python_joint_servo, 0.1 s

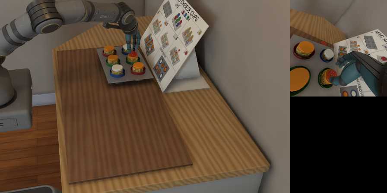R joints 25 51 56 80 -25 37 -29, 583 178 94, 0 0 -100, 61 79 0, 38, tips 12 14 104, 18 65 105, 4 65 105. Torso joints 533. Base. Camera 286 -1123 788, 22 79 -57, 97 -25 3
arm.servo_j([0.444, 0.883, 0.982, 1.399, -0.431, 0.649, -0.503])
arm.gripper.move(0.038)
arm.move_thumb(0.012, 0.014, 0.104)
arm.move_index(0.018, 0.065, 0.105)
arm.move_middle(0.004, 0.065, 0.105)
torso.move(0.533)
base.move(0.000, 0.000, 0.000)

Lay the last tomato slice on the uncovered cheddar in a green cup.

arm.servo_j([0.246, 0.786, 0.830, 1.397, -0.461, 0.574, -0.202])
arm.gripper.move(0.044)
arm.move_thumb(0.013, 0.011, 0.104)
arm.move_index(0.018, 0.068, 0.105)
arm.move_middle(0.004, 0.068, 0.105)
